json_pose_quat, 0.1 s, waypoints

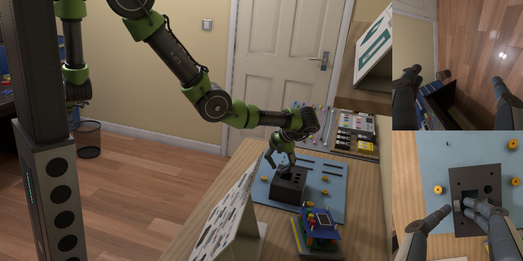R 615 -335 958, 20 12 -97, 51 -86 0, 22, tips 0 -20 145, 12 19 146, -12 19 147. L 217 648 917, 54 41 -74, -62 -40 -67, 126, tips 0 75 145, 12 -74 147, -12 -74 147. Base. Camera -350 -1077 1620, 56 72 -41, 80 -60 3
{"right": {"position": [0.615, -0.335, 0.958], "rotation": [0.032, -0.957, -0.264, -0.116], "gripper": 0.022, "thumb": [0.000, -0.020, 0.145], "index": [0.012, 0.019, 0.146], "middle": [-0.012, 0.019, 0.147]}, "left": {"position": [0.217, 0.648, 0.917], "rotation": [0.329, -0.822, 0.439, -0.151], "gripper": 0.126, "thumb": [0.000, 0.075, 0.145], "index": [0.012, -0.074, 0.147], "middle": [-0.012, -0.074, 0.147]}, "base": [0.000, 0.000, 0.000]}

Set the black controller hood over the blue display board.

{"right": {"position": [0.615, -0.335, 0.944], "rotation": [0.033, -0.958, -0.259, -0.117], "thumb": [0.000, -0.021, 0.146]}, "left": {"position": [0.217, 0.647, 0.917], "rotation": [0.327, -0.823, 0.441, -0.150]}, "base": [0.001, 0.000, 0.001]}
